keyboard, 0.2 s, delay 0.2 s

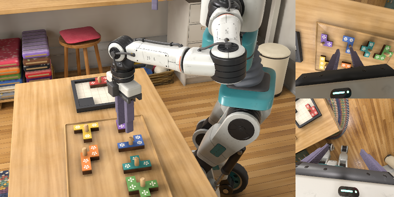R 50 476 1538, 0 100 0, 32 0 95, 128. L -72 682 946, 0 100 0, 55 0 -84, 40. Base. Camera 767, 0 53 85, 100 0 0

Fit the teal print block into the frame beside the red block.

L> d13 f3 s38 q3
